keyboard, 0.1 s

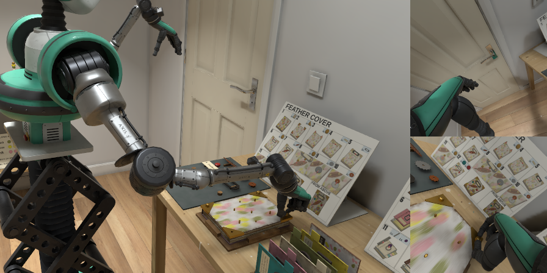R 282 615 925, -1 100 -1, 72 1 69, 2, tips 18 35 107, 18 57 108, 7 45 62, -10 43 56, -22 42 51. L -141 268 1569, 0 100 0, -81 0 -58, 96, tips 15 12 123, 21 -106 124, 4 -106 125, -13 -107 122, -28 -104 102. Base. Camera 651, 2 38 93, 100 -7 0

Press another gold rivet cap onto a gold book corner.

R> f1 x2
